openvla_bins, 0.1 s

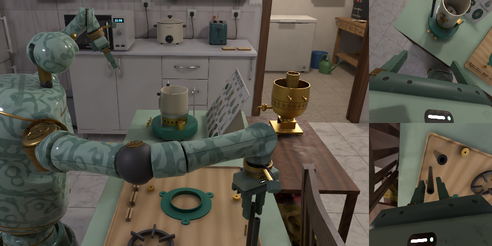R 176 230 878, -1 91 40, -88 19 -44, 28. L -314 -265 1469, 39 77 51, 37 38 -85, 110. Base. Camera 705, 1 -91 -41

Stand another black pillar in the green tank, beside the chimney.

128 129 128 128 128 128 66 128 128 128 128 128 128 255 128 128 128
